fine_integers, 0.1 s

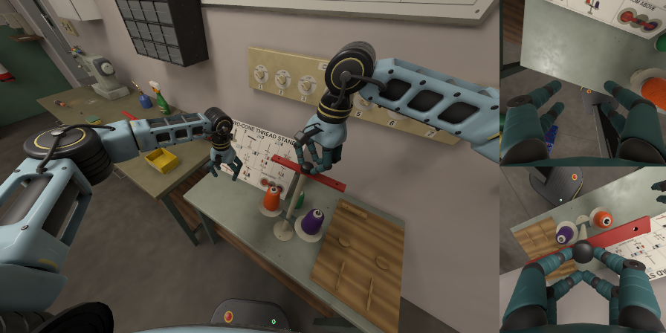R 448 -133 419, -1 0 -100, 78 63 -1, 23, tips 18 -19 130, 19 20 131, -19 5 126, -19 -6 126. L 540 129 248, 0 0 -100, -17 -98 0, 59, tips 19 37 131, 19 -38 131, -19 -37 131, -19 37 131. Base. Camera 135 6 732, 68 5 -74, 8 -100 0
44811,-13314,41900,-13457,-28267,52,2328,1810,-1938,13037,1857,2010,13059,-1857,518,12563,-1857,-619,12606,54028,12914,24771,31258,-2728,-25,5878,1873,3742,13114,1857,-3756,13096,-1857,-3664,13095,-1857,3664,13128,0,0,0

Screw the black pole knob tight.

43764,-13731,41948,-21023,-23179,7,843,1823,-77,12370,1857,-551,11988,-1857,-616,12041,-1857,548,12083,54006,12908,24794,31264,-2727,-18,5829,1873,3722,13113,1857,-3721,13095,-1857,-3640,13137,-1857,3683,13132,-26,-5,-1
